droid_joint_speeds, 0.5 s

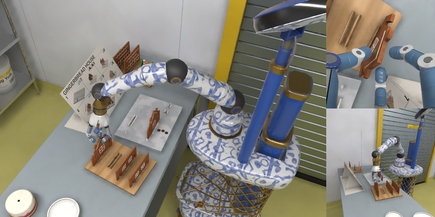R joints -34 46 -14 75 28 56 17, 572 309 146, 2 26 -97, 99 -13 -1, 31, tips 0 -23 147, 20 11 147, -21 12 146. Torso joints 497. Base. Camera 5 1003 1313, 23 -62 -74, -93 -38 3

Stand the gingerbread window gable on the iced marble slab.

[0.01, 0.03, 0.01, 0.03, 0.02, -0.06, -0.03, 0.89, 0.000, 0.011, -0.002, -0.010, -0.007, -0.002, 0.012, -0.007, -0.002, -0.002, 0.000, 0.000, 0.000]
